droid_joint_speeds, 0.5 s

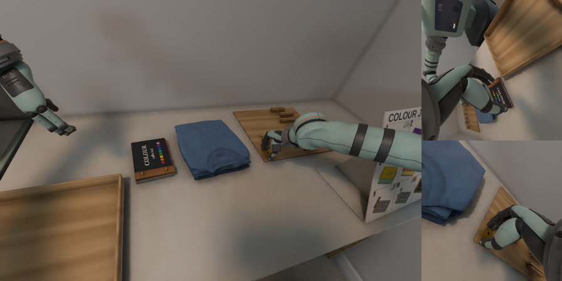R joints 45 100 -41 112 76 -55 72, 545 -435 24, 0 0 -100, 98 -21 0, 28, tips 13 18 105, 17 59 105, 3 59 105. L joints 118 45 -87 50 -80 113 7, 649 102 180, 36 -29 -89, 90 36 24, 56, tips 12 -5 104, 18 -74 105, 4 -74 105. Torso joints 111. Base. Head -24 26. Camera 246 -39 453, 64 -37 -68, -39 -91 13

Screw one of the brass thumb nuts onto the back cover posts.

[0.00, 0.00, 0.00, 0.00, 0.00, 0.00, 0.00, 0.95, -0.001, 0.007, 0.000, 0.000, -0.015, 0.000, 0.000, -0.013, 0.000, 0.00, 0.00, 0.00, 0.00, 0.00, 0.00, 0.00, 0.30, 0.000, 0.000, 0.000, 0.000, 0.000, 0.000, 0.000, 0.000, 0.000, 0.000, 0.000, 0.000, 0.000, 0.00, 0.00]
